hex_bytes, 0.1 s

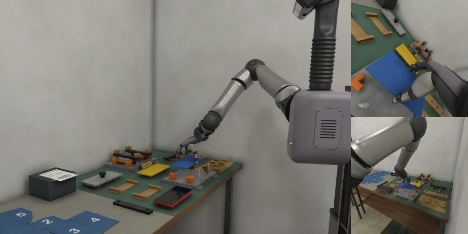R 55 377 1286, -1 100 -1, -87 0 50, 71, tips 12 -4 105, 20 79 105, 5 80 105, -8 36 47. Base. Camera 1307, 0 15 99, 100 -2 0

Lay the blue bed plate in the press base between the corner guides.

7F87FA8358008008004D8800800800800800800800800800800800800800800800
